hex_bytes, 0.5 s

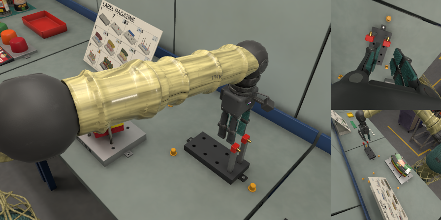R 189 592 596, -1 100 0, -72 -1 -69, 36. Base. Camera 784, 0 65 76, 100 -1 0

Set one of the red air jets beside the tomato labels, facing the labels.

82B7EEA44800800800AFB800800800
